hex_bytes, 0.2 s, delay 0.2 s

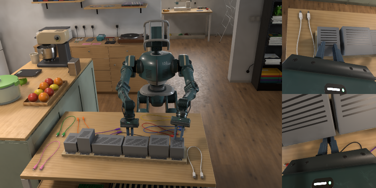R -104 957 1346, -1 97 -24, -99 2 14, 12. L 183 909 1260, -22 76 -61, -94 0 34, 25. Base. Camera 1020, -2 44 90, 100 4 0

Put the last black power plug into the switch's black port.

800800800800800800C1B800800800800800800C4B800800800
